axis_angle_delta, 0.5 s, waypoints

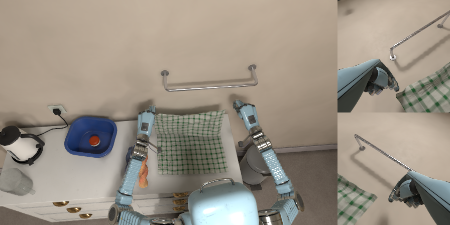R 636 -226 1113, 68 18 -71, 69 18 70, 0, tips 19 83 125, 19 94 128, 6 69 79, -10 65 58, -22 62 51. L 640 207 1114, 68 -19 -71, -68 18 -71, 0, tips 17 -79 126, 18 -94 128, 7 -71 80, -9 -65 57, -22 -62 51. Camera -44 156 2232, 52 -2 -86, -7 -100 -2

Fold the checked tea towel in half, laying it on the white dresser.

right position: 2.7 -0.4 -1.9; rotation: -0.12 0.84 0.53 0.8; gripper: 0.1; thumb: -0.1 1.7 -0.8; index: 0.4 -2.3 -1.0; middle: 0.1 -0.1 -0.4; ring: 0.0 0.0 0.0; little: 0.1 0.0 0.0
left position: 4.1 -0.4 -1.9; rotation: -0.14 0.98 -0.17 1.2; thumb: 0.1 -1.9 -0.8; index: 0.4 2.1 -0.9; middle: 0.1 0.1 -0.4; ring: 0.0 0.0 0.0; little: 0.0 0.0 0.0
